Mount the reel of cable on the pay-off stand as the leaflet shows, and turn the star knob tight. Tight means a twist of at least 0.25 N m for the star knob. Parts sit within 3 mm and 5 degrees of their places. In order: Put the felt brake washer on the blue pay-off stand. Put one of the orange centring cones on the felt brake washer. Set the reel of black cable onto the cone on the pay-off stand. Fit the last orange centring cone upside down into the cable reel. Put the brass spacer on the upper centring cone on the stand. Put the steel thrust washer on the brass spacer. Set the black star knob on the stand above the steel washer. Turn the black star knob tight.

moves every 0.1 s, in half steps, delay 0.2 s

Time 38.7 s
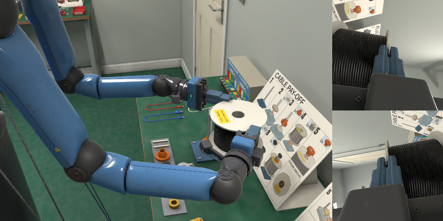C533 R555634436548500588499600500004e448626397 L544634473588500453500400500004e412631508

R485482538 L487478535
R485486538 L485482536
R485490538 L485486536
R485492538 L485492538
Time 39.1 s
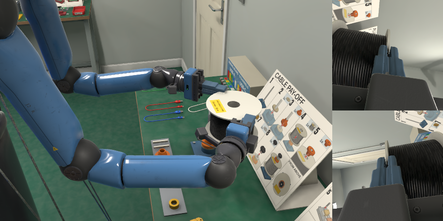C533 R553631444548500588499600500004e445627400 L542631481588500453500400500004e409631509

R486494542 L484494540
R483496545 L483496545
R481496547 L484496548
R479494547 L482494551
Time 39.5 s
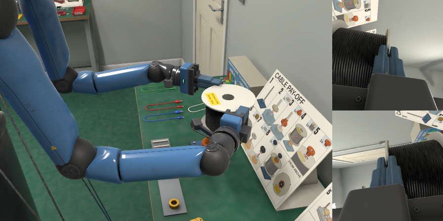C533 R551630453548501588499600500004e442628402 L539630490588500452500400500004e407632510

R478494550 L482494551
R480496549 L484496550
R482496549 L485496546
R483496545 L487496544
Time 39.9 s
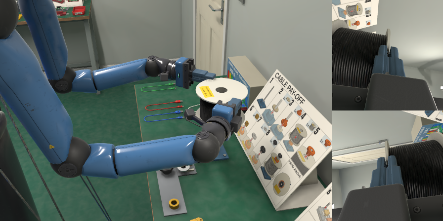C533 R547630464549501587499600500004e438629405 L535630502588500452500400500004e406632510

R484496540 L490496539
R485496534 L490494531
R487496527 L489494525
R488496521 L492496520
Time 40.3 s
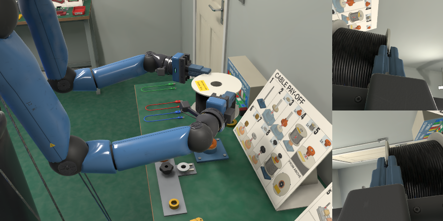C533 R545630473549500587500600500004e437629407 L533630511588500452500400500004e406632511

R492496518 L493498516
R491498516 L495498513
R493500514 L494500511
R492500512 L496500511
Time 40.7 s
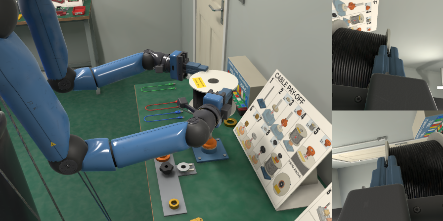C533 R543630478548501588500600500004e437629407 L531630515588500453500400500004e406632511

R492500510 L496500509
R493498506 L497498507
R495498503
L498496500
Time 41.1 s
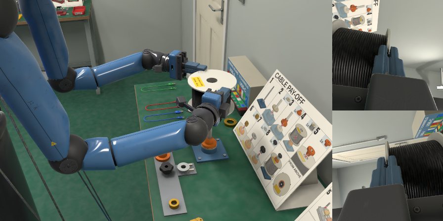C533 R543631480549501587499600500004e436630408 L530631517588500452500400501004e406632511

L498496500
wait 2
R496498499
L500498500
R496502499 L500500500
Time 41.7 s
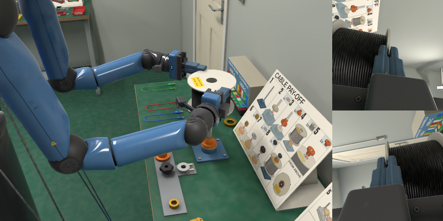C533 R542631480548501587499600500004e436629408 L530631518588500452500400500004e406632511

R496506499 L500504500
R496510499 L500506498
R495512497 L498508498
R495514497 L498510498
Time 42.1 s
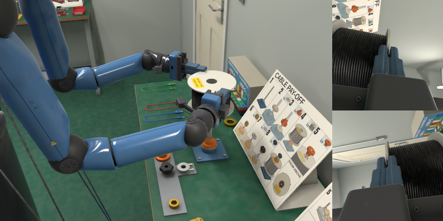C533 R542633480549500587500600500004e436629408 L531633518588500452500400500004e406632511

R495514497 L500510500
R497514496 L500510500
R497518496 L500514500
R496520499 L498518500
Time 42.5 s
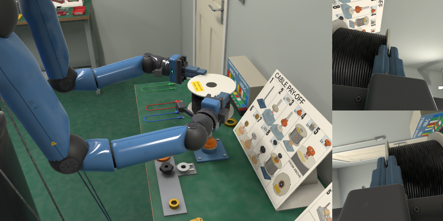C533 R542637480548500587499600500004e437629408 L531636517588500452500400500004e406632512

R496524499 L498522500
R496526499 L498522500
R495526497 L498524500
R496528499 L498526500
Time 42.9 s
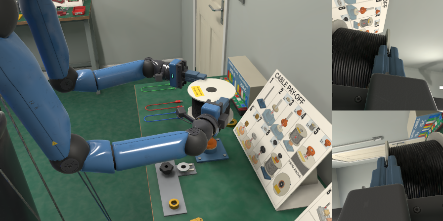C533 R542642480548500588500600500004e437629408 L531642517588500452500400500004e407632512

R498528498 L498530500
R498528498 L498530500
R498528498 L498528500
R496528499 L498528500
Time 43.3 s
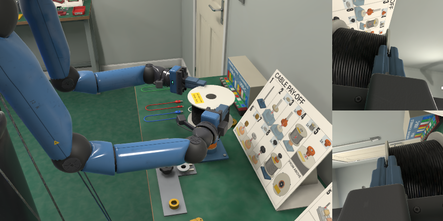C533 R542649480548500588500600500004e439629409 L531649517588499452500400501004e408631512

R494528499 L498528500
R494528499 L498526500
R496528499 L498524500
R494524499 L498522498
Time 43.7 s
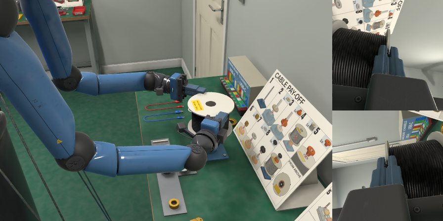C533 R542656480549500587500600500004e441628409 L531656518588499452500400501004e410631513

R494522499 L498520498
R494518501 L500518498
R496514501 L500514500
R496512501 L500510498
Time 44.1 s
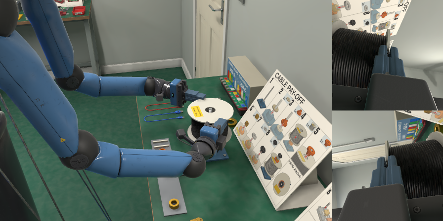C533 R542662480549500587499600500004e443628410 L530662518588500452500400500004e412631514

R496510501 L500508498
R496510503 L500506498
R496510503 L500506498
R496508501 L500506498
